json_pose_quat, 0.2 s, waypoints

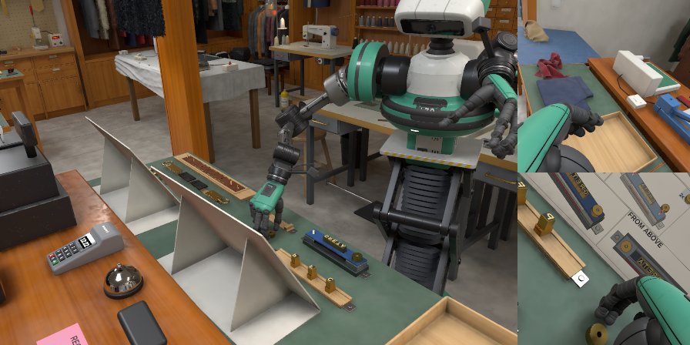R 489 -312 858, 1 0 -100, 99 -12 1, 34, tips 15 22 124, 23 72 125, 6 72 125, -10 40 66, -21 39 59. L 528 148 1226, 62 -47 -63, -58 -81 4, 96, tips 15 12 123, 21 -106 124, 4 -106 125, -13 -107 122, -28 -104 102. Camera 1339 214 1499, -76 -50 -42, -53 85 -5
{"right": {"position": [0.489, -0.312, 0.858], "rotation": [0.002, 0.748, 0.664, 0.002], "gripper": 0.034, "thumb": [0.015, 0.022, 0.124], "index": [0.023, 0.072, 0.125], "middle": [0.006, 0.072, 0.125], "ring": [-0.010, 0.040, 0.066], "little": [-0.021, 0.039, 0.059]}, "left": {"position": [0.528, 0.148, 1.226], "rotation": [0.149, 0.862, -0.268, 0.404], "gripper": 0.096, "thumb": [0.015, 0.012, 0.123], "index": [0.021, -0.106, 0.124], "middle": [0.004, -0.106, 0.125], "ring": [-0.013, -0.107, 0.122], "little": [-0.028, -0.104, 0.102]}}

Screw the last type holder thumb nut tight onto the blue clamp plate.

{"right": {"position": [0.489, -0.312, 0.852], "rotation": [0.002, 0.748, 0.664, 0.003], "middle": [0.006, 0.071, 0.125], "ring": [-0.010, 0.040, 0.065], "little": [-0.021, 0.039, 0.060]}}
